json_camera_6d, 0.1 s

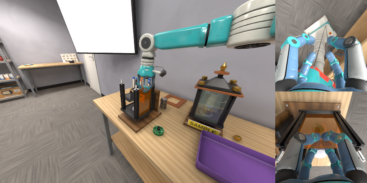R 37 -9 476, -6 90 43, -100 -6 -2, 6, tips 0 -10 122, 10 0 123, 0 10 123, -10 0 123. L -372 -17 -4, -2 92 40, -44 -37 82, 35, tips 0 24 123, 24 0 123, 0 -25 123, -24 0 123. Base. Head -16 24. Camera 1166, 0 -91 -41
{"right": {"position": [0.037, -0.009, 0.476], "rotation": [-0.007, 0.428, -0.904, -0.998, -0.055, -0.019], "gripper": 0.006, "thumb": [0.000, -0.010, 0.122], "index": [0.010, 0.000, 0.123], "middle": [0.000, 0.010, 0.123], "ring": [-0.010, 0.000, 0.123]}, "left": {"position": [-0.372, -0.017, -0.004], "rotation": [-0.898, 0.162, -0.410, -0.440, -0.366, 0.820], "gripper": 0.035, "thumb": [0.000, 0.024, 0.123], "index": [0.024, 0.000, 0.123], "middle": [0.000, -0.025, 0.123], "ring": [-0.024, 0.000, 0.123]}, "base": [0.000, 0.000, 0.000], "head": [-0.281, 0.422]}

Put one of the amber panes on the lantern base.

{"right": {"position": [0.038, -0.006, 0.477], "rotation": [-0.006, 0.426, -0.905, -0.998, -0.054, -0.018], "gripper": 0.009, "thumb": [0.000, -0.012, 0.121], "index": [0.012, 0.000, 0.122], "middle": [0.000, 0.011, 0.123], "ring": [-0.011, 0.000, 0.122]}, "left": {"position": [-0.372, -0.017, -0.004], "rotation": [-0.898, 0.162, -0.410, -0.440, -0.367, 0.820], "gripper": 0.035, "thumb": [0.000, 0.023, 0.123], "index": [0.024, 0.000, 0.123], "middle": [0.000, -0.025, 0.123], "ring": [-0.024, 0.000, 0.123]}, "base": [0.000, 0.000, 0.000], "head": [-0.282, 0.422]}
